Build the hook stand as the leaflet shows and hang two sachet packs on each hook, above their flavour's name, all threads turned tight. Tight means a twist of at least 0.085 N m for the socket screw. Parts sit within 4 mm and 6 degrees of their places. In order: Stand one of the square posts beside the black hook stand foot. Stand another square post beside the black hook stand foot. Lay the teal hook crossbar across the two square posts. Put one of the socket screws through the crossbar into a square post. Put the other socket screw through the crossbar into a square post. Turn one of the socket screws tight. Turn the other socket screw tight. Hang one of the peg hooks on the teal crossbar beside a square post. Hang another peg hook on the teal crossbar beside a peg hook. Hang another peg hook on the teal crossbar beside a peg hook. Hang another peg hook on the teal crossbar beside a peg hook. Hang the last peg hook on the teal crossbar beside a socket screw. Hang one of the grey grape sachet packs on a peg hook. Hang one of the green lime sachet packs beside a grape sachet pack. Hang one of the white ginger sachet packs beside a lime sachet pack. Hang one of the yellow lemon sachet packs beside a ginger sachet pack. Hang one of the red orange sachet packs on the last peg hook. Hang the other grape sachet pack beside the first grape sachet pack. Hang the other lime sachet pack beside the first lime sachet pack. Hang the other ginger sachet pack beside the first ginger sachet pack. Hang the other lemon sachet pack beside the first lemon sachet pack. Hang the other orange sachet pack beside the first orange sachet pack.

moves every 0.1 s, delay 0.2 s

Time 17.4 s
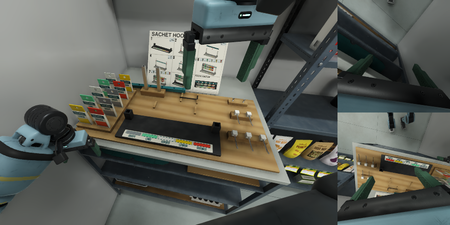C545 R527536306499600500403500477110e601501293 L420623308500600499403500477110e394595242 E487545

hold
B499498500
B495492500
B490484500
B485477500
B481472500
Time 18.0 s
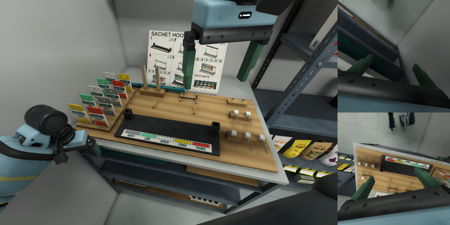C545 R527536306500600500403500477110e601500293 L420623308500600499403500478110e394595242 E487545

B479469500
B479468500
B480469500
B482472500
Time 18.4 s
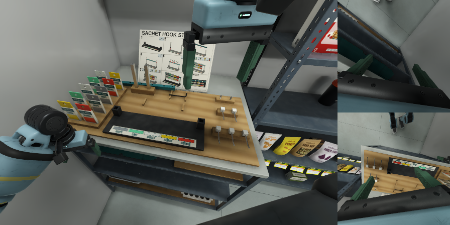C545 R527536306500600500403500477110e599501294 L420623308500600499403500477110e392595243 E487545

B485478501
B489484501
B494491500
hold
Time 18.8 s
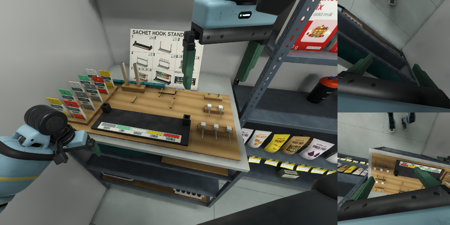C545 R527536306499600501403499477110e599501293 L419623308499600499403499477110e392595242 E487545

hold
hold
hold
hold
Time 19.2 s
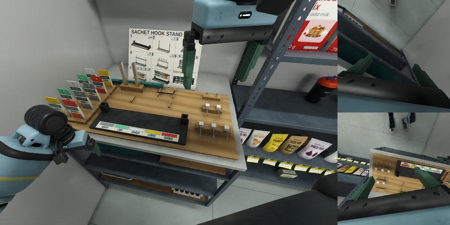C545 R527536306499600500403500477110e601501293 L420623308500600499403500477110e394595242 E487545

hold
hold
hold
L500484499e489486504
L500467498e480471508
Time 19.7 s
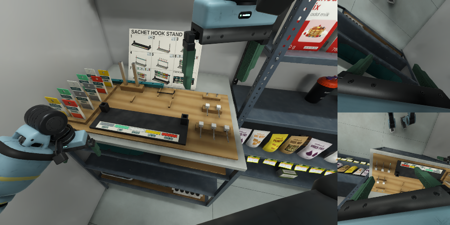C545 R527536306499600500403500477110e601501293 L420623308500600499403500477110e394595242 E487545

L498460497501500500500e478466508
L497461496502499500460e479466505
L494460495504497501460e477464500
L490458493506495502460e475460494
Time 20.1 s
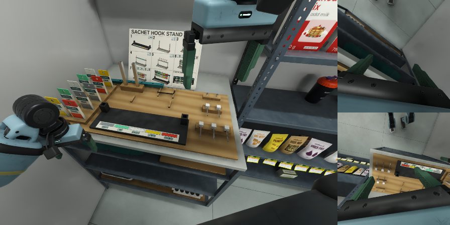C545 R527536306499600501403500477110e601501293 L419612308499600500403499477110e387586244 E487545

L486458491508494503460e474458488
L485457491510494503466e474456484
L485458491510493503500e477457482
L484457491510493503500e481458480
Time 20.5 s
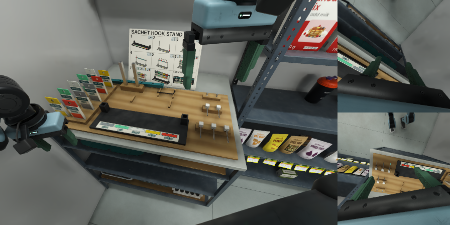C545 R527536307499600500403500477110e601501293 L415594305496600509404499471060e377569242 E487545

L484457491510493503500e484460478
L486460491509494503500e489471482
L491476494506496502500
L497492499
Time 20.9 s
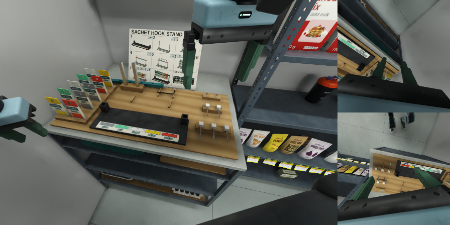C545 R527536306499600501403500477110e601501293 L408575301489597524408499461041e368551233 E487545

hold
hold
R500499500 L500499500
R500493499e496514512 L500492499e502502502
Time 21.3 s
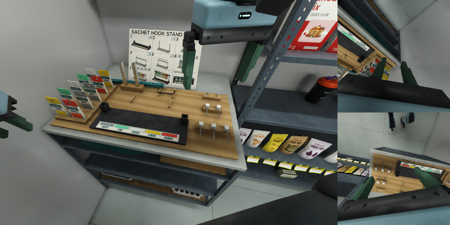C545 R527536306499600500403500477110e601501293 L406569300487595528409500458041e367547231 E487545

R500483498501500500500e491522522 L500482499501500500500e505500504
R500477499501500500500e487519521 L500476500e508496504
R500475499501500500500e487507513 L500475501e509491503
R500480500e492495503 L500480500e509490501
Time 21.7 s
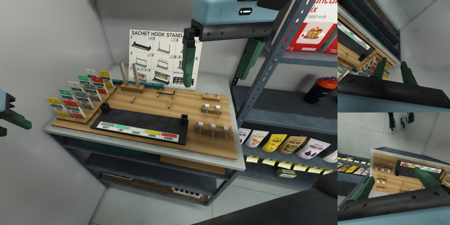C545 R527535307499600501403500477110e599508299 L406568301487595529409500458041e368550233 E487545

R500487501499500500500e498489497 L500487500e508494500
R499497502 L500498500499500500500e507504502
R499504502499500499500 L500504501e504508503
R500502501 L500502501499500500500
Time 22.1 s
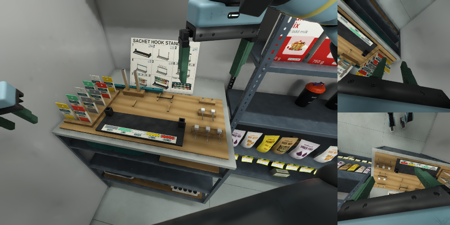C545 R525538314499600502403499477110e594519307 L404570307487595529409500458041e370558241 E487545

R500498500500500500500 L500498500
hold
hold
B502500495
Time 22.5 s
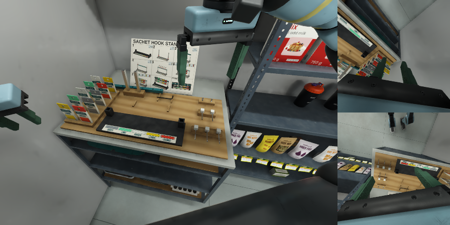C545 R525539315500600501403500477110e594520308 L405572308487595528409500458041e371561242 E487545

B505499484
B510498471
B514497458
B518497447
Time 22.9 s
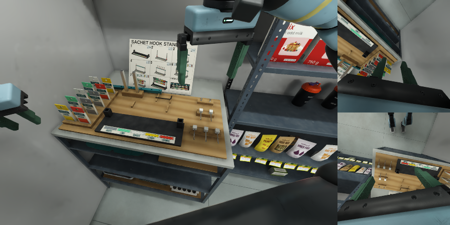C545 R525539315500600501403500477110e594520308 L405572308487595528409500458041e371561242 E487545

B521496438
B523495431
B524494426
B525494424
